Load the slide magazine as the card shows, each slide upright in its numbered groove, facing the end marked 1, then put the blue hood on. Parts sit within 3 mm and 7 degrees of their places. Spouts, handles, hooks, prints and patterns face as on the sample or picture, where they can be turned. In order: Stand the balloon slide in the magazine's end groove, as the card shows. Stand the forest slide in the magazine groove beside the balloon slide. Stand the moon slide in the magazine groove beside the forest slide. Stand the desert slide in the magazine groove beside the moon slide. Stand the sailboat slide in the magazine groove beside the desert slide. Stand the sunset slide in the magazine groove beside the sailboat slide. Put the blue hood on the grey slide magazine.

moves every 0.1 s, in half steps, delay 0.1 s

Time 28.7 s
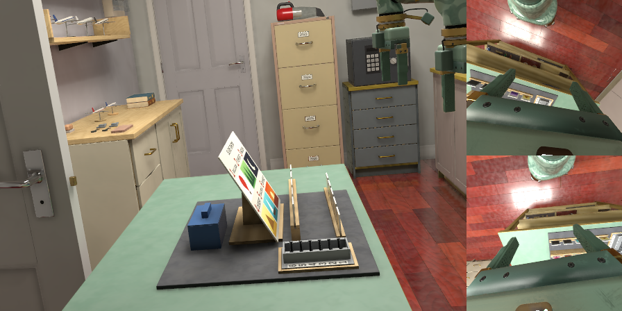C513 R595541579500600501504501400110e666485596 L603551495500600499504499400110e673487482

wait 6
Re498502508
Re494502522
Re492502532
hold
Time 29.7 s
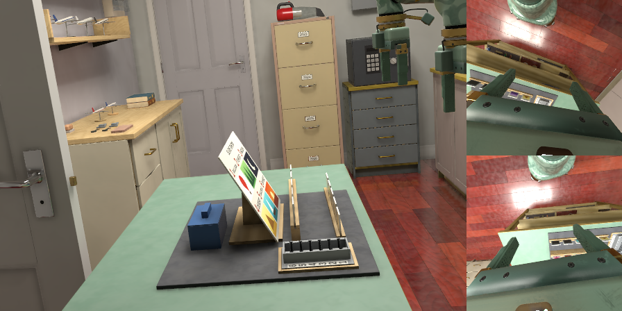C513 R595541579500600501504501400110e665486598 L603551495500600499504499400110e673487482

hold
R502498498
hold
hold
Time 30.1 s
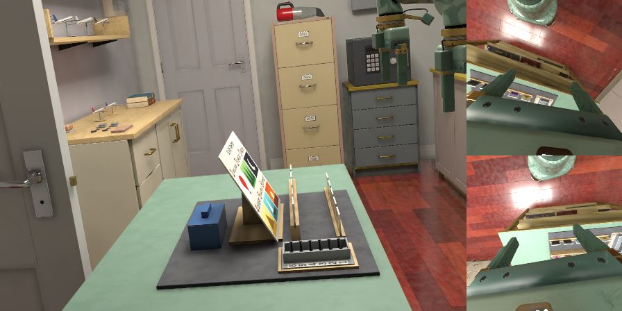C513 R595541579499600501504501400110e665486600 L603551495500600499504499400110e673487482

hold
B501500497
B504500489
B507500478
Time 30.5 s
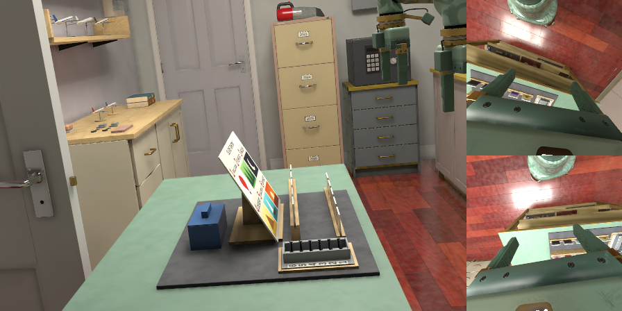C513 R595541580499600501504501400110e665486600 L602551495500600499504499400110e673487482

B511501466
B514501456
B518501446
B520500438
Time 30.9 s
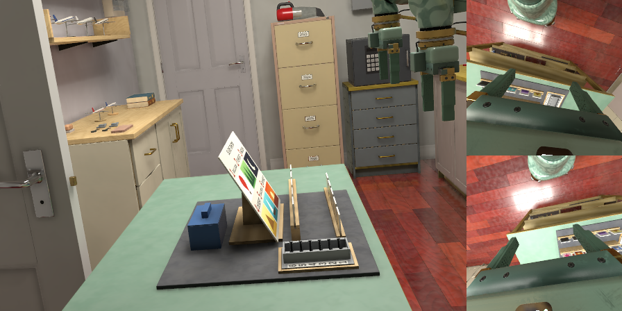C513 R594541590500600501493501400110e666486602 L592551505500600499493499400110e663487484

B522500432
B524500427
B526501423
B526500421
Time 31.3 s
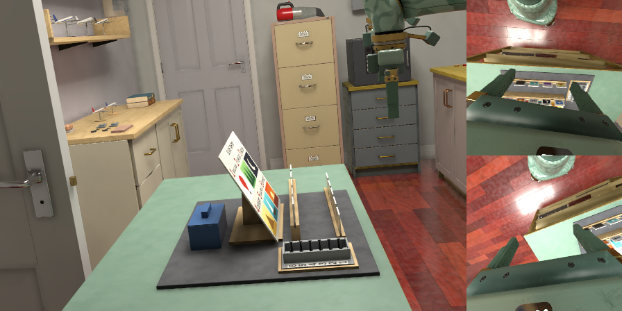C513 R596541610500600501472501404110e668486606 L576551527500600499472499404110e642487491

B526500420
B525500422
B524500425
B523500429
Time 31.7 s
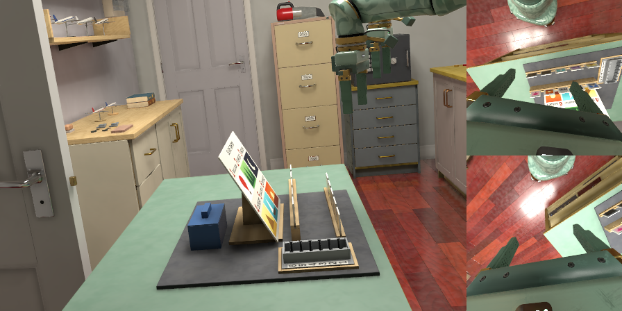C513 R602541631500600501450501413110e672486611 L564551555500600499450499413110e619487505

B521501436
B519501443
B516501452
L502498498 B513500462
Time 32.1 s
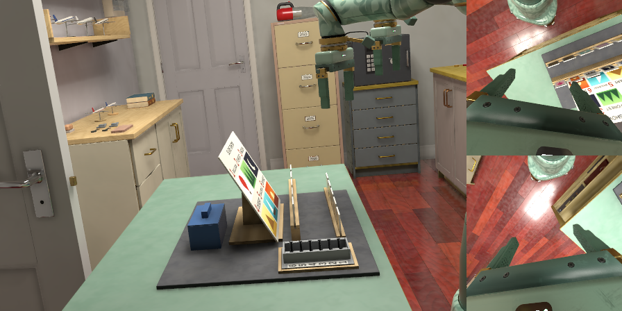C513 R611541646500600501435501424110e676486613 L559551579500600499435499424110e603487520

B509500472
B505500484
hold
hold
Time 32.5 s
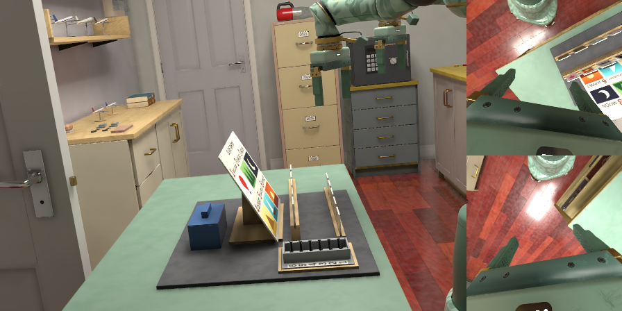C513 R615541652500600501430500429110e678486614 L559551588499600499430499429110e598487527

B500500500
R500502500 L500498500
R500508502e500508500 Le502510500
R500516502e500518500 Le506518502
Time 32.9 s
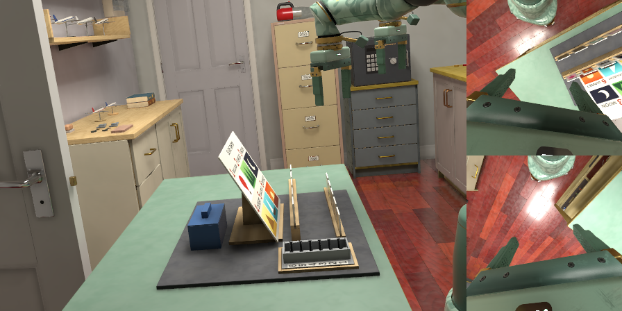C513 R615541651500600501430501429110e678486614 L559550588499600500430499429110e597487527

R502524498e500526498 Le508526502
R502528498e500530500 Le508532504
R500532498e500536500 Le510536506
R500536500e500538500 Le512540508
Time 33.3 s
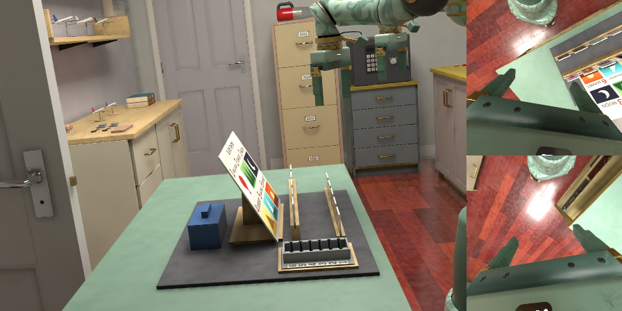C513 R615547651500600501430501429110e678491614 L559550588499600500430499429110e599492528

R500538502e500540500 Le512540510
R500538500e500540500 Le512540512
R500536500e500538500 Le512538514
R500534500e500534498 Le512534514
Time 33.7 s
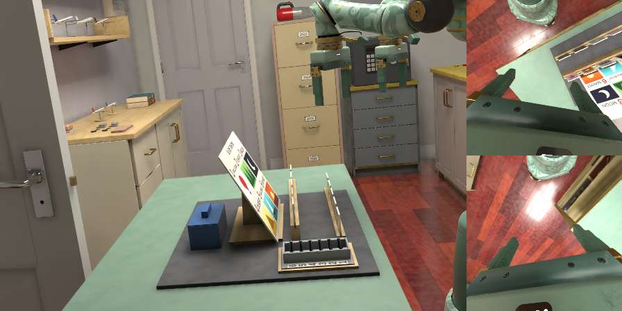C513 R615556651500600501430501429110e678499614 L559550588499600500430499429110e601501530

R500528500e500530498 Le510528514
R500522498e500524500 Le508522512
R500516498e502516500
R502508500e500508500
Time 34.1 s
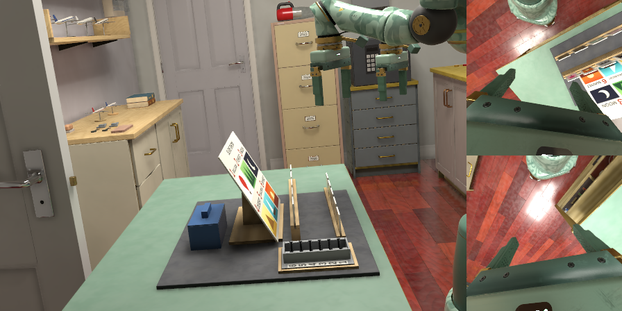C513 R615561651500600501430501429110e678506614 L559550588499600500430499429110e604507532

hold
R500500500
L500502500
hold
L500500500500500500460
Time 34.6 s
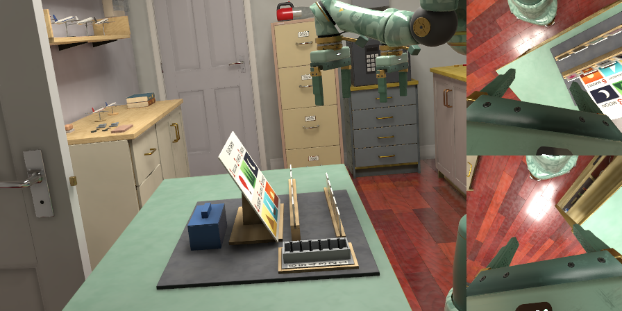C513 R615562651500600501430501429110e678507614 L559550588499600500430499429110e604508533

L500494496500510500460
L498488492500526500464
L494478488500550500500
L488468482500574500500
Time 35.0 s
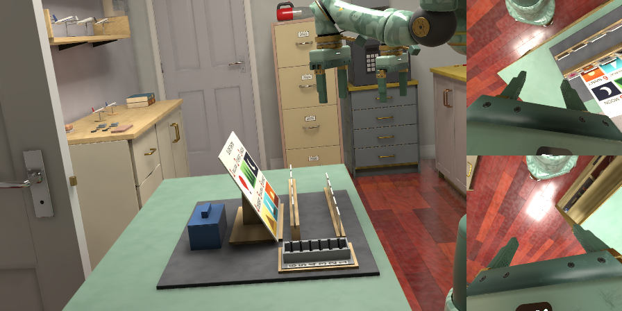C513 R615562651500600501430501429110e678507614 L559549587499600499424499435068e603508532

L486460478500592500500
L486456476500600500500
L486456476500598500500e466498482
L486460478498592500500e468496484
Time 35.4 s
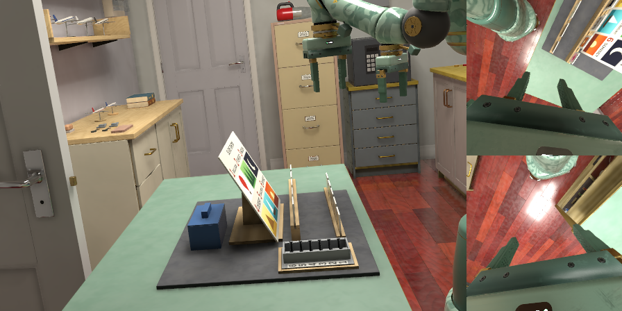C513 R615562651500600501430501429110e678507614 L556541583499600500400499494056e598508528

L486460480498590500500e432486459
L486456478500594500500e381466427
L484456474500600498500e365446417
L484456470498604498500e375432429
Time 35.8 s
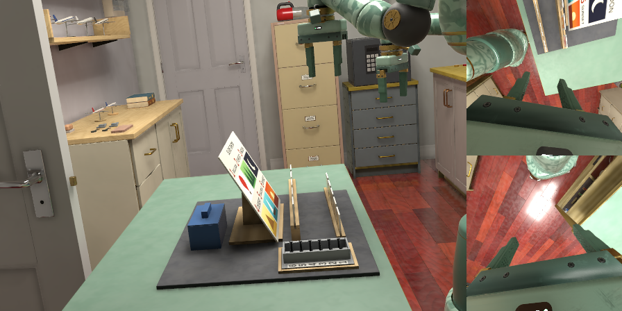C513 R616562651500600501430501429110e678507614 L553532579498600500420499560056e582505519

L486456474498598498500e399428445
L490460478500586498500e422434457
L492466484500572498500e442444467
L494476488500552498500e460458478
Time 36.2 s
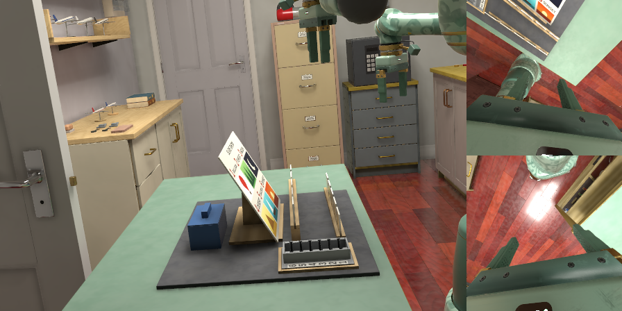C513 R615562651500600501430501429110e678507614 L550523573498600499480500598056e560490506

L494484492500534498500e476472486
L498492496e490486492
L500498498500504500500e498496498
L502500500
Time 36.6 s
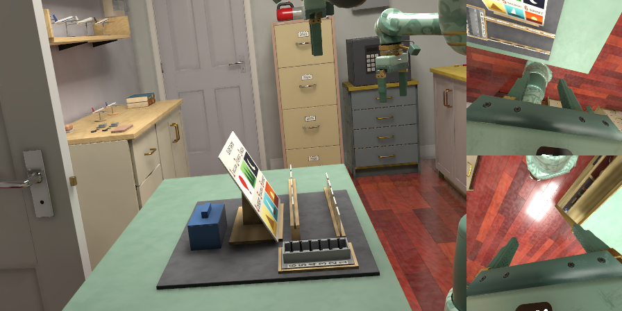C513 R615562651500600501430501429110e678507614 L548519571499600499508501600056e554484503

hold
L500500500
R500506498e500506500 L500506500e490494494
R500514498e500516500 L502514500e478490490
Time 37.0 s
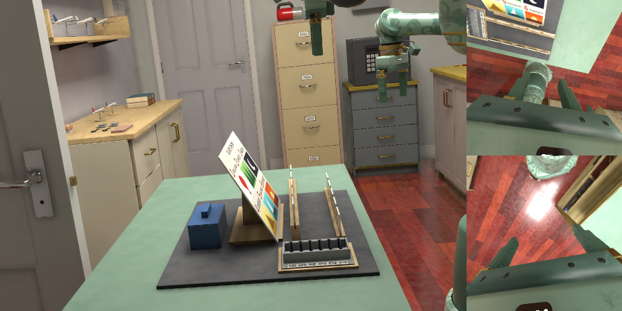C513 R615562651500600501430501429110e678507614 L549519571499600499509501600056e554484503

R502524500e500526500 L500522500e476494490
R500532500e500534500 L500530500e478504492
R500540500e500540500 L500538500e482514494
R500546500e500542502 L500546500e486522494
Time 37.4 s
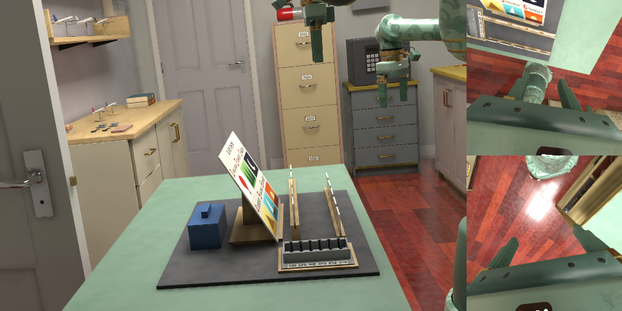C513 R615567651500600501430501429110e678512614 L549524571499600499509501600056e550483501

R502550500e502542502 L500550498e490526494
R502548500e502542502 L500548500e490528496
R500544500e500542500 L500544500e490528498
R500540500e500542500 L500540500e492530498
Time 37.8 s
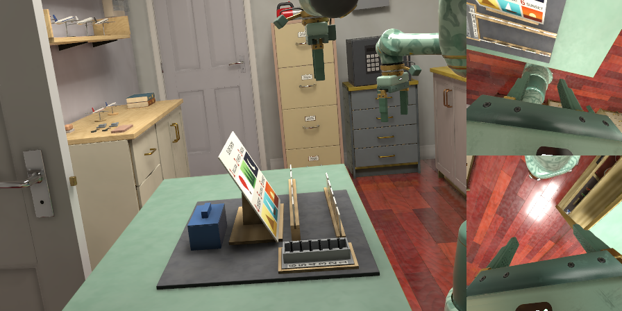C513 R615578651500600501430501429110e679521615 L549535571499600499509501600056e547489500

R500540500e500542500 L502540500e492530498
R502540500e500542500 L502538498e492530498
R500540500e500542500 L500540500e492532498
R500540500e500542500 L500540500e492534500
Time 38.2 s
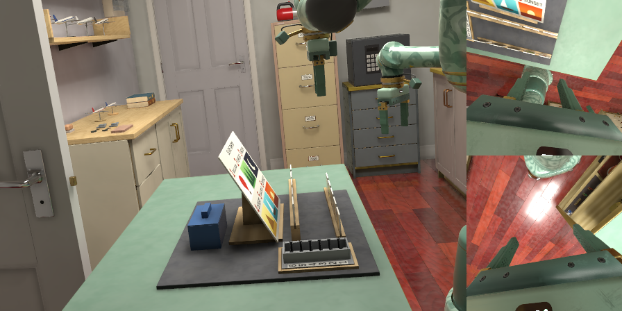C513 R615587651500600501430501429110e679530615 L549544571499600499509501600056e546495500

R500542500e500542500 L500542500e494534500
R502540500e500542500 L502540500e494532500
R502538498e500542500 L502538500e492532500
R500540500e500542500 L500540500e494534500
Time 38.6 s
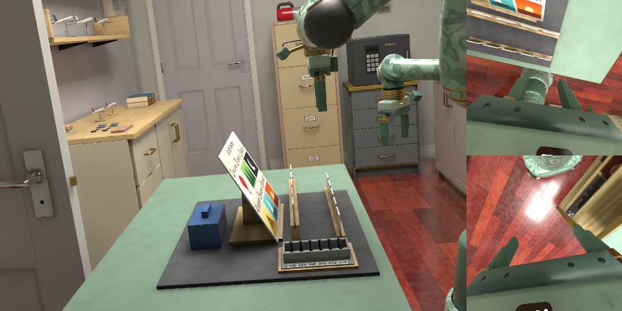C513 R615596651500600501430501429110e679539615 L549553571499600499509501600056e544502500

R500540500e498542500 L500540500e494534500
R500538500e498542500 L500538500e492532500
R500540500e500542500 L500540500e492532500
R500542498e500542500 L500542498e494534500
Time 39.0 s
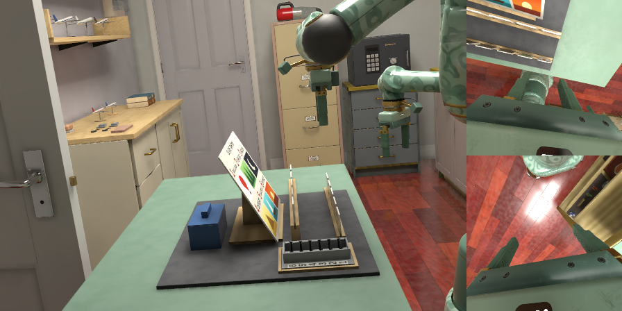C513 R615604651500600501430501429110e679548615 L549562572499600499509501600056e543509500

R502540500e500542500 L500540498e494534500
R502540500e500542500 L500538500e494534500
R500538500e498542500 L500538500e492534502
R500538500e498542500 L502540500e492534502
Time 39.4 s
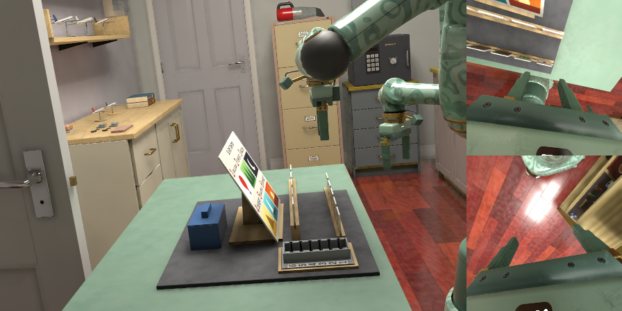C513 R615613651500600501430501429110e679557615 L549571571499600499509501600056e541517500

R500540500e498542500 L502542500e492534502
R500540500e500542500 L500540500e492534500
R500538500e500544500 L500536500e492532500
R502536500e498544498 L500534500e490530502
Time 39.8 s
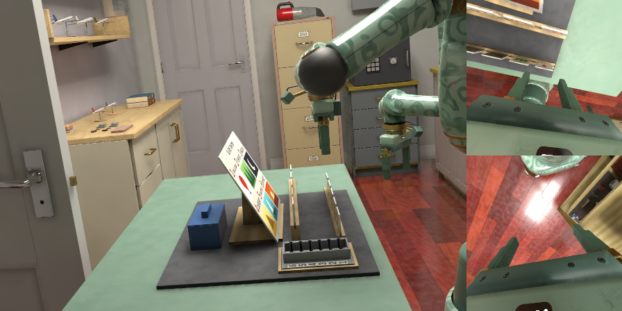C513 R615622651500600501430501429110e678566614 L549579571499600499509501600056e540524500

R500530500e498544496 L500530500e488528502
R500520498e498534496 L500520500e490520500
R500510498e498518498 L500510498e494508500
Le498498500
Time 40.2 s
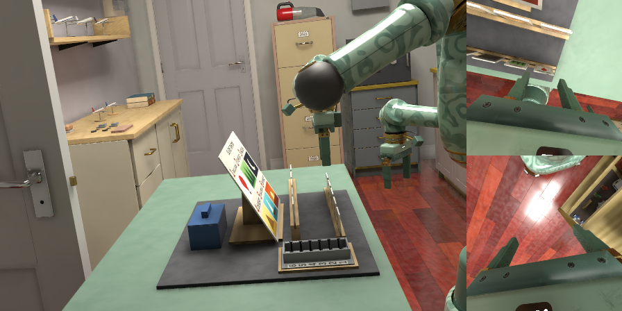C513 R615628651500600501430501429110e678575614 L549586572499600499509501600056e538530501

hold
hold
hold
hold
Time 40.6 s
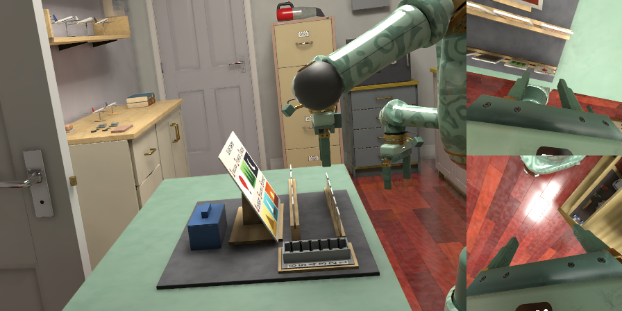C513 R615629651500600501430501429110e678576614 L549586571499600499509501600056e537530500

L502508500
L502516500
L502522500
L502524498
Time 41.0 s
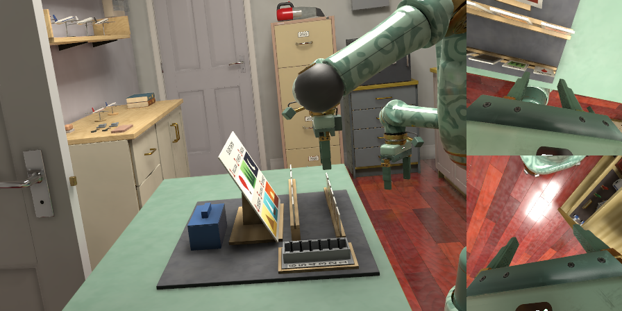C513 R615629651500600501430501429110e678576614 L549588571499600499509501600056e538530501

L502526498
L502526500
L500526500
L500528500
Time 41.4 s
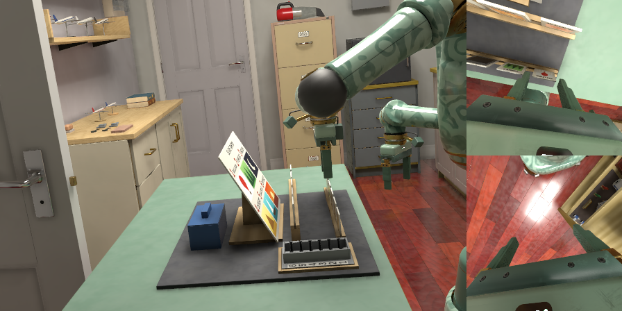C513 R615629651500600501430501429110e678576614 L549594571499600499509501600056e539533500

L502526500
L502522500
hold
L500504498
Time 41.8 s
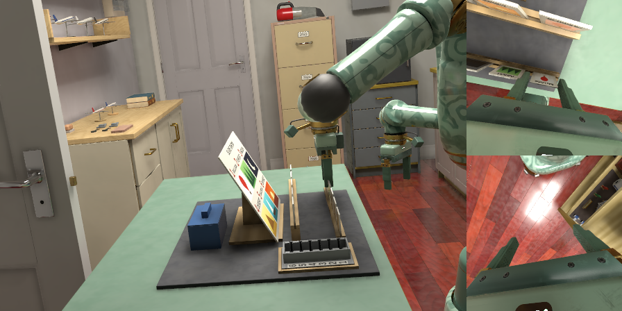C513 R615629651500600501430501429110e678576614 L549599571499600499509501600056e540536501

hold
L500500500
L500498500502500500497
hold
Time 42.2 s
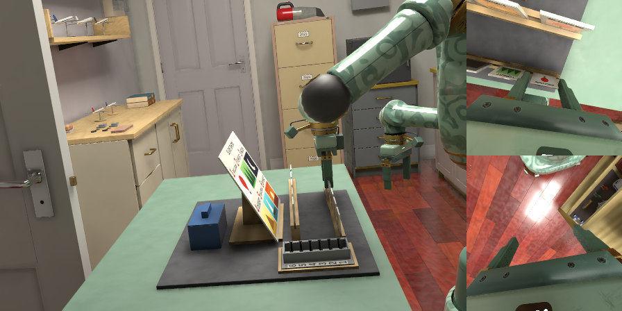C513 R615629651500600501430501429110e678576614 L549600571499600499509501600056e540536500

L500500500500500500497
hold
L500500500500500500497
hold
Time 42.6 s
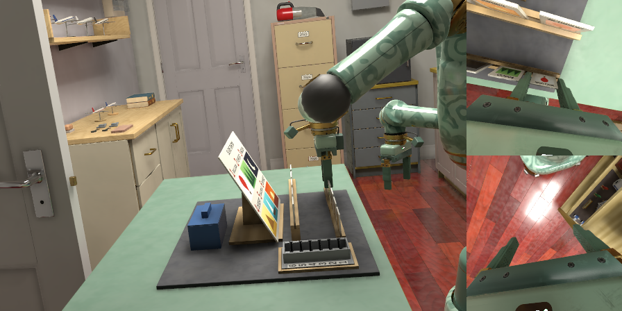C513 R615629651500600501430501429110e678576614 L549600571499600500509500600049e540536500

L502498500500500502497
hold
L500496500500500500500
L500484500
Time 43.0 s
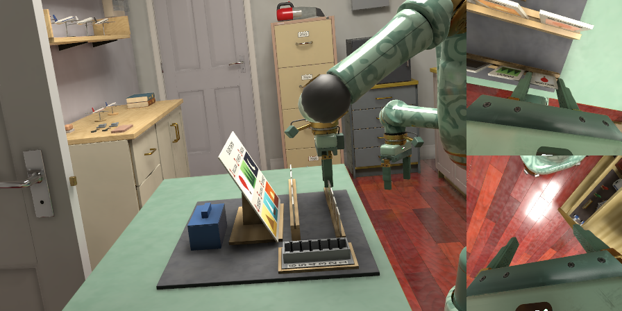C513 R615629651500600501430501429110e678576614 L549599571498600500509500600049e540536500

L500468500
L502446500
L506434494500498500500
L514448472500488498500
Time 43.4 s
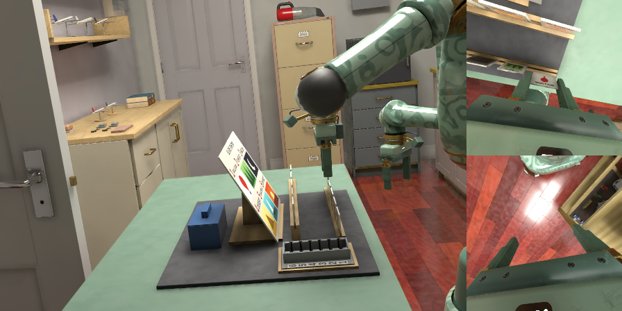C513 R615629651500600501430501429110e678576614 L549591571498600500509500600049e539533500

L521470446500472498500
L519484422500446496500
L511490408500420492500
L503494406500406492500
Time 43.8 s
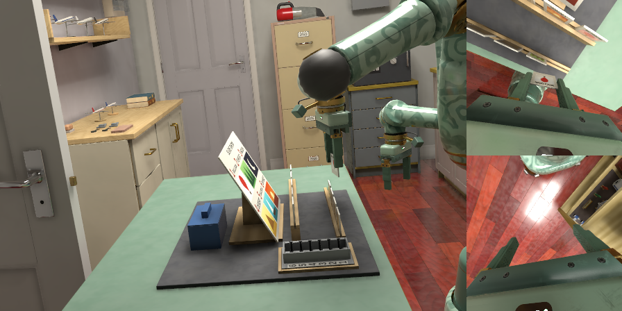C513 R615629651500600501430501429110e678576614 L553584558500600501479499598049e539524490

L497494408500404492500
L493496408500404490500
L491496408500404490500
L491498408498402492500
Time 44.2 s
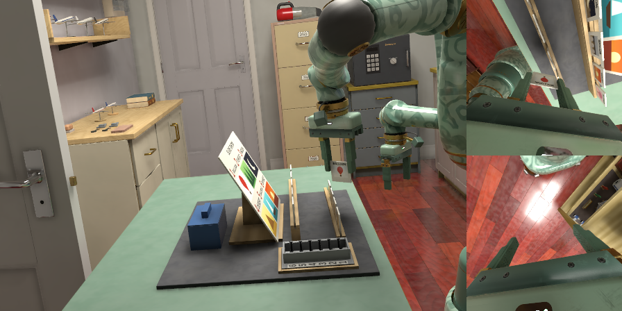C513 R615629651500600501430501429110e678576614 L552583538506600503420503560049e546503472

L489498410500404492500
L487500410500404492500e554412471
L485500410500404492500e554428475
L483502410500402492500e550440481
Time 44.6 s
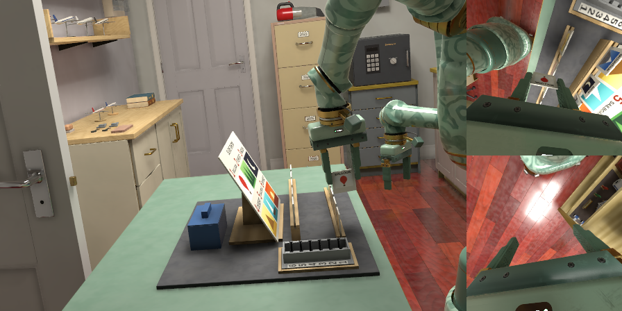C513 R615629651500600501430501429110e678576614 L550583519507599508401508491049e557481464

L483502410500404492500e544450488
L483504410500404492500e538462492
L481506410500404492500e532472494
L479510410500406492500e526484492
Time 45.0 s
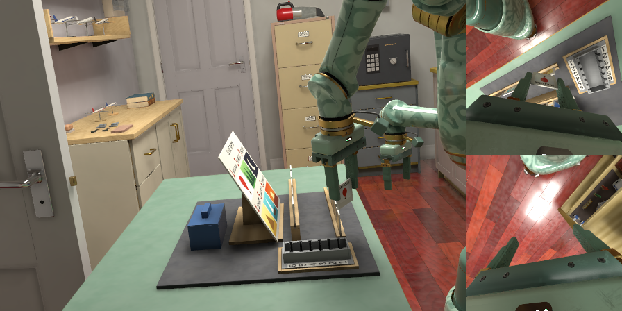C513 R615629651500600501430501429110e678576614 L546584500505599513432514428049e567470460

L475512410500408494500e522494490
L475518418500430496500
L477522430500456496500
L482524456498480498500
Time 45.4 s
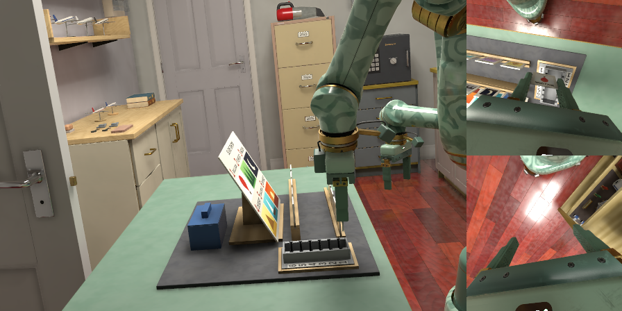C513 R615629651500600501430501429110e678576614 L541588481501599516485516402049e572469458

L488522480498494500500
L496512496
hold
hold
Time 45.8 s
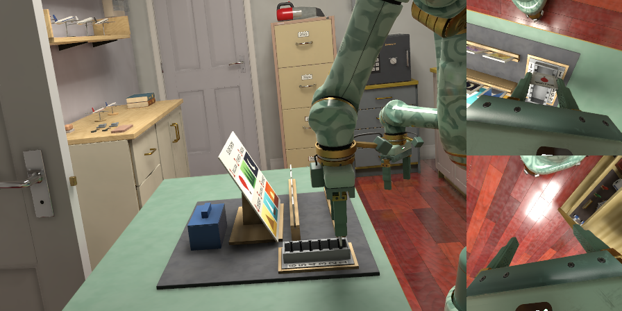C513 R615629651500600501430501429110e678576614 L539591477501599515491515402049e571473457

hold
L500504502
L500508502500500498500
L500508500496500498500
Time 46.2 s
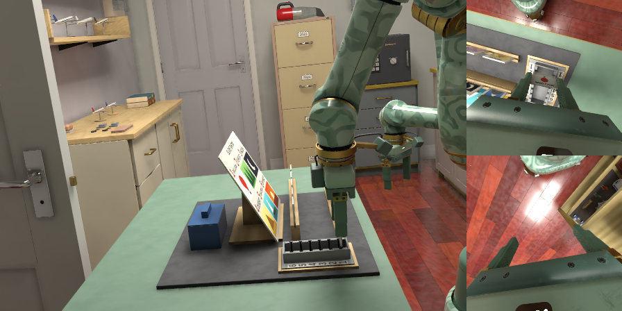C513 R615629651500600501430501429110e678576614 L539592477501599515491515402049e570473457

L500506500492500500500
L500506500488500502500
L500508502484500502500
L500514504484500500500
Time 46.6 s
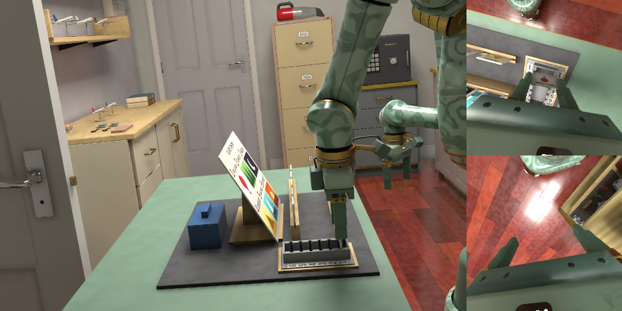C513 R615629651500600501430501429110e678576614 L539594477501600508491508401049e566473460

L502518504488500500500
L502518504492500502500
L500516502
L500510502498500500500
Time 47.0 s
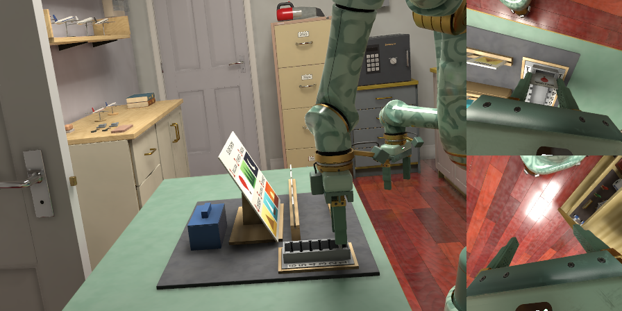C513 R615629651500600501430501429110e678576614 L539597478500600500491500400049e559474464

hold
hold
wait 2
L502498500500500500508
hold
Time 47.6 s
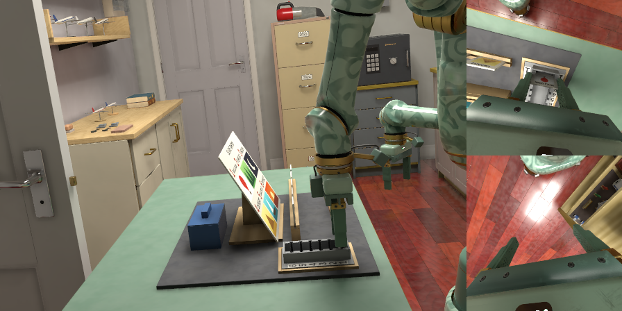C513 R615629651500600501430501429110e678576614 L539598478500600499491499400049e558475464

hold
L500500500
L500496500
L500482500
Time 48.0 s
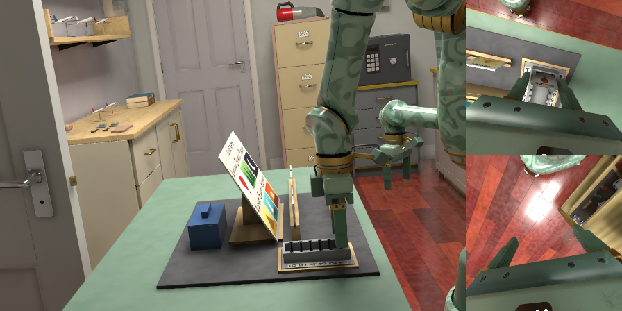C513 R615629651500600501430501429110e678576614 L539598478500600499491499400057e558475464

L502464500
L502446502
L502436510500504500500
L504450538500526500500
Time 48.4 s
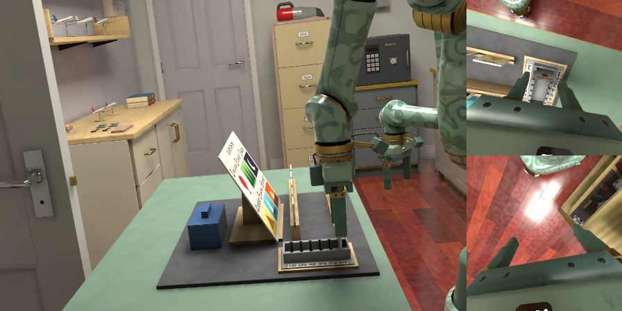C513 R615629651500600501430501429110e678576614 L539591478500600499491499400057e561469465

L509476566500550500500
L511492580500576500500
L511498578500594498500
L511500576500600498500
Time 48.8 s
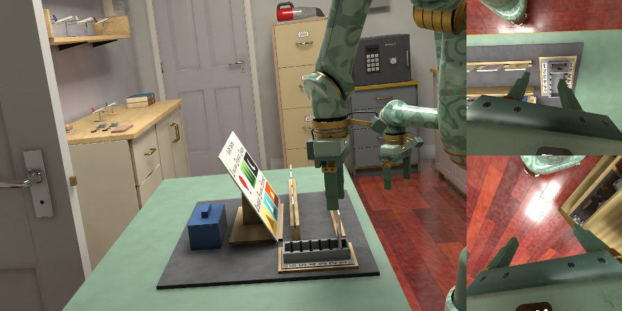C513 R615629651500600501430501429110e678576614 L540584490499600499457499410057e562464467

L509500576500602500500
L509502574500602500500e476536500
L509502576500602500500
L509504576500600500500
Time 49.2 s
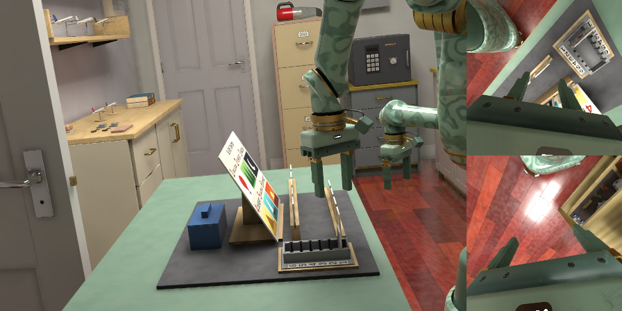C513 R615629651500600501430501429110e678576614 L542584506499600499406499465057e557470468

L511504574500600500500
L511504574500600500500
L511504576500602500500
L509506576500602500500
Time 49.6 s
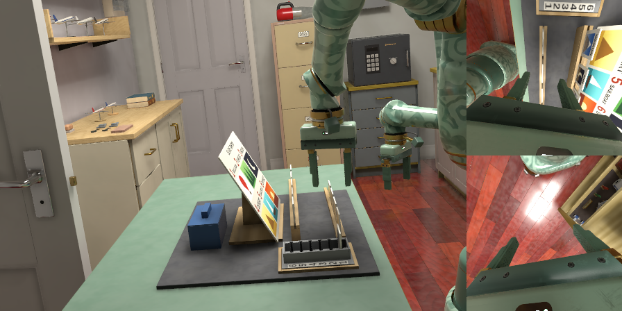C513 R615629651500600501430501429110e678576614 L544585523499600499408499538057e550482469

L509506574500600500500
L509508574500602500500
L509508574500598500500
L511510576500584500500e490616546
